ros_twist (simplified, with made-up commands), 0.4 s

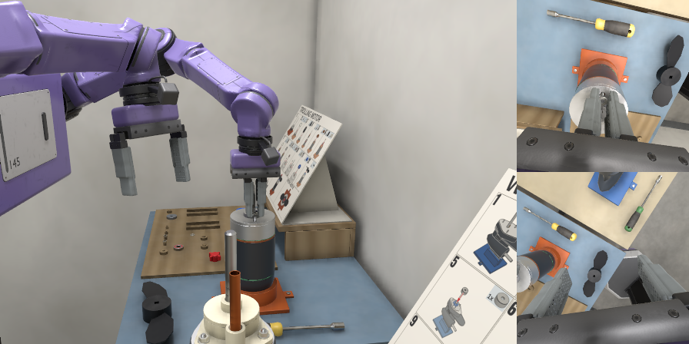R 413 -147 335, 13 -11 -98, -63 -77 0, 94. L 565 25 226, 0 0 -100, -98 -18 0, 13. Base. Camera 598 -827 535, -3 97 -26, 100 3 0

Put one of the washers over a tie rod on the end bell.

right_twist: {linear: {x: 0.000, y: 0.000, z: 0.000}, angular: {x: 0.00, y: 0.00, z: 0.00}}
right_gripper: {position: 0.094}
left_twist: {linear: {x: 0.001, y: -0.001, z: -0.027}, angular: {x: 0.00, y: 0.00, z: 0.00}}
left_gripper: {position: 0.010}
cmd_vel: {linear: {x: 0.000, y: 0.000}, angular: {z: 0.000}}
